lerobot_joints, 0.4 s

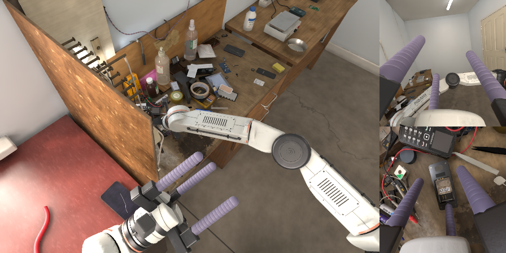R joints 102 13 45 42 -58 -52 26, 936 -233 25, 54 -11 -83, 24 -93 28, 78. L joints 139 41 50 99 89 -84 95, 527 13 550, -26 -86 43, -96 28 0, 95. Torso joints 577. Camera 464 179 959, 33 -44 -83, -75 -66 5
{"right_j1.pos": 101.8, "right_j2.pos": 13.0, "right_j3.pos": 45.0, "right_j4.pos": 42.5, "right_j5.pos": -58.5, "right_j6.pos": -52.3, "right_j7.pos": 25.7, "right_grip.pos": 67, "left_j1.pos": 138.9, "left_j2.pos": 41.3, "left_j3.pos": 49.7, "left_j4.pos": 99.2, "left_j5.pos": 88.7, "left_j6.pos": -83.6, "left_j7.pos": 94.5, "left_grip.pos": 82, "t1.pos": 577.1}

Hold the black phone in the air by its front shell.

{"right_j1.pos": 101.5, "right_j2.pos": 13.8, "right_j3.pos": 47.0, "right_j4.pos": 43.4, "right_j5.pos": -60.9, "right_j6.pos": -53.0, "right_j7.pos": 27.0, "right_grip.pos": 43, "left_j1.pos": 138.9, "left_j2.pos": 41.3, "left_j3.pos": 49.7, "left_j4.pos": 99.2, "left_j5.pos": 88.7, "left_j6.pos": -83.6, "left_j7.pos": 94.5, "left_grip.pos": 82, "t1.pos": 577.2}
